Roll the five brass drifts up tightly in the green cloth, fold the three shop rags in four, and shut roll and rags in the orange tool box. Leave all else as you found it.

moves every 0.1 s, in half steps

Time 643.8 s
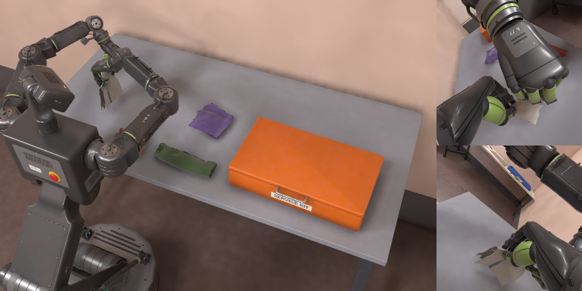C547 R370850659486598511409483539000t514537625i523551626m505552626r487549622l473549610e446814591 L378850678481598493409485538000t515466623i522451625m504457623r487453622l472451609e309806646

R544536479505500511500 L542534478505500511500
R544530479504500505500 L545530478
R545524478e539520469 L546526476502500501500e541504497
R549522476499500502500e537514468 L549522476e541504494
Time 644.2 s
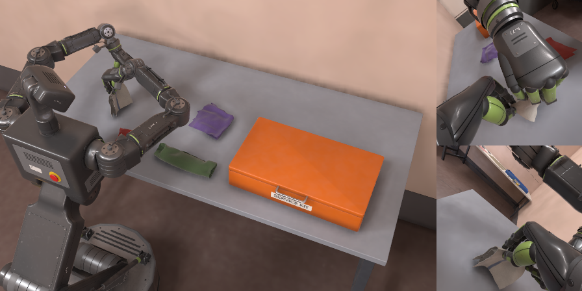C547 R380857655483598513410479538000t514537625i523551626m505552626r487549622l473549610e456821585 L388857674478597494409481538000t515466623i522451625m504457623r487453622l472451609e317808646

R552518475 L552516475
R552520475 L552518475
R551520477 L548520477
R547524479 L545524478
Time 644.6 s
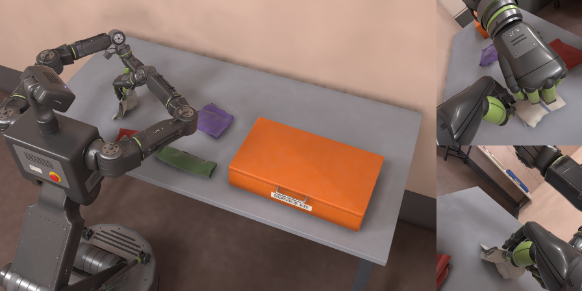C547 R391862650482598513410478538000t514537625i523551626m505552626r487549622l473549610e464825577 L399861670478597494409482538000t515466623i522451625m504457623r487453622l472451609e325810644

R544528479500500497500 L544528479
R541532480 L542532478500500497500
R540534482500500497500e518514474 L539534479498500496500
R540536482498500496500e516508477 L538534480
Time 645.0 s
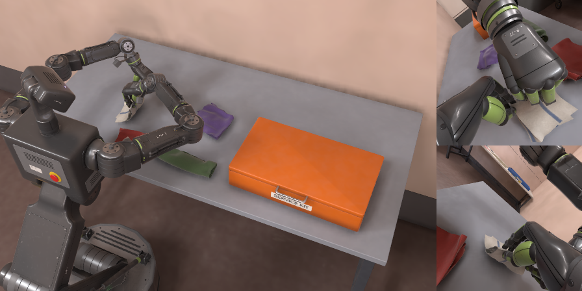C547 R400870646484598513410480538000t514537625i523551626m505552626r487549622l473549610e469828571 L408869665479598493409483538000t515466623i522452625m504457623r487453622l472451609e333815642

R540536482498500496500 L538536480501500496500
R541536480498500496500 L539536479499500494500
R541536480496500495500 L540536482497500493500
R540534482497500493500 L540534482497502493500
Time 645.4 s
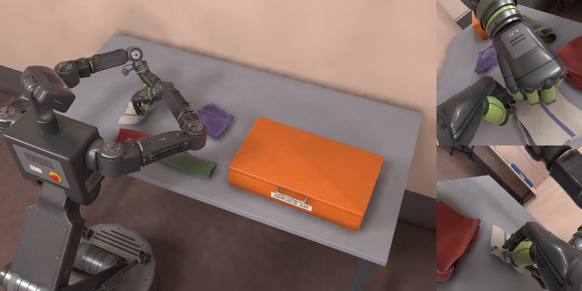C547 R410878642487599510409484539000t514537625i523551626m505552626r487549622l473549610e472831565 L418877662483598492409487538000t515466623i522451625m504457623r487453622l472451609e341821639

R537532482497500493500 L538532480500500493500
R536526484496500492500 L535524481499500492500
R532516486497500490500 L529516484497500490500
R524510487499500492500 L522510486496500492500
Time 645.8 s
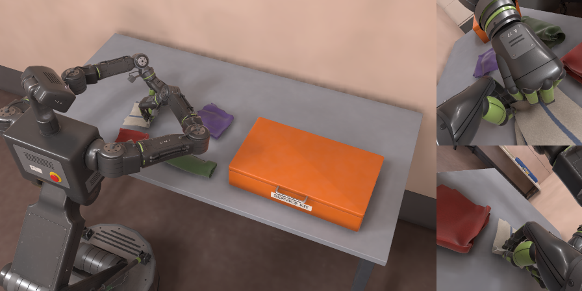C547 R418883639493599509408490539000t514537625i523551626m505552626r487548622l473549610e474832561 L426883658488599490408493539000t515466623i522451625m504457623r487453622l472451609e348826635

R517506490497500493500 L517506490499500494500
hold
R501498498 L500500497500500497500
hold
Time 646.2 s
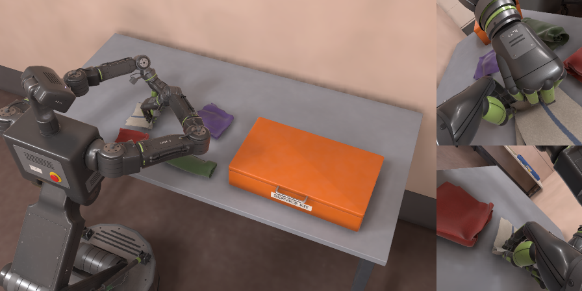C547 R420884638495600507408492539000t514537625i523551626m505552626r487548622l473549610e475832560 L428883657490599489408495539000t515466623i522451625m504457623r487453622l472451609e350827633

hold
hold
hold
R496498499 L494498498
R494498501
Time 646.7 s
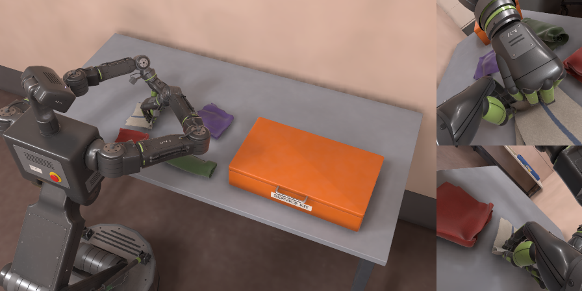C547 R420884638495600507408492539000t514537625i523551626m505552626r487548622l473549610e475832560 L427883657490599489408495539000t515466623i522451625m504457623r487453622l472451609e350827633

hold
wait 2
Rt502519493i497491496m500496497r500501500l499501500 Lt502489496i498509496m500499500r500498500l500499500
Rt501507496i498501499m499505499r499509501l498508501 Lt501497499i499497500m499488503r499489501l499494501
Rt501492499i499515501m499515500r500515500l498519501 Lt501508501i500484502m499480503r499479500l499483501
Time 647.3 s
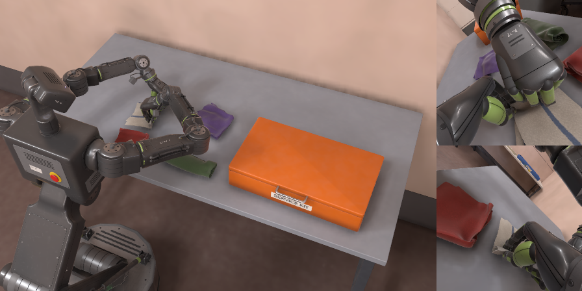C547 R419884638495600507408492539000t514537625i521552626m504553625r487550622l472551610e475832560 L427883657490599489408495539000t514466623i521450625m504454624r487450622l472449610e349827634

Rt501485500i500519501m500513500r500518500l500520500 Lt501513501i500478500m500474501r499478500l500476500
Rt501483500i500518499m500515500r501511499l501513499 Lt500514501i500480500m501482500r501485499
Rt500490500i500509499m500508500r500510499l501507499 Li500489499m501489499r501492499l501491499
Rt500497500i500503499l501505499 Lt500503501i500496500l501497499
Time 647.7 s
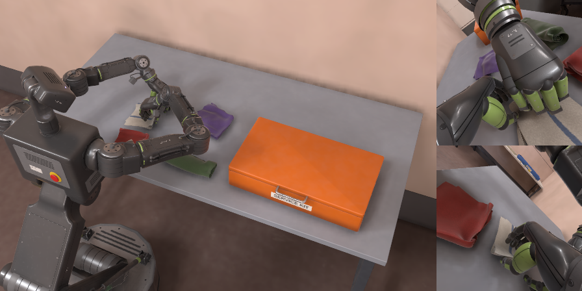C547 R419884638495600507408492539033t515522624i521571625m504570625r488568622l472570610e475832560 L427883657490599489408495539035t515478624i521428625m504429626r487428622l472426610e349827634

Rr500504500
Lt500499500
hold
hold
hold
